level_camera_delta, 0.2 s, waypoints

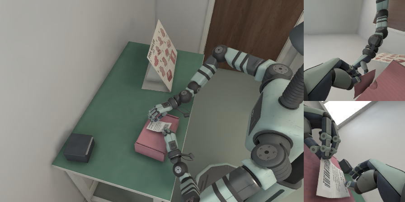R 10 938 674, -55 79 -26, -71 -61 -34, 16, tips 13 25 104, 18 54 105, 3 54 106, -11 54 102. L 73 937 608, -31 37 88, 12 93 -35, 0, tips 12 -34 103, 19 -41 105, 5 -41 104, -8 -36 47. Base. Camera 1830, 0 76 65, 100 0 0

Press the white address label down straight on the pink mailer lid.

R498518496500501499500t500499500i500500500m500500499r500500500 L500500500t502476488i496515492m498514491r500501501 B500500500
